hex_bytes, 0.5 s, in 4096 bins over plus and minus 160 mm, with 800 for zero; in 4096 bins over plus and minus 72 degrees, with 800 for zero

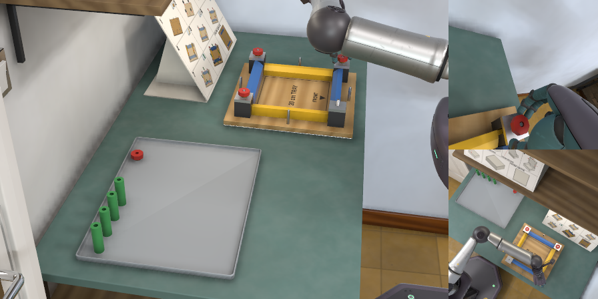R 346 860 1723, -2 100 -1, 81 2 59, 38, tips 15 20 124, 23 73 125, 7 73 125, -10 40 63, -22 40 58. Base. Camera 1755, 0 57 82, 100 0 0

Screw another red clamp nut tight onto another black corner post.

7EE8058168007F537E9A380080080080080080080080080080580082180A7F180F800800800
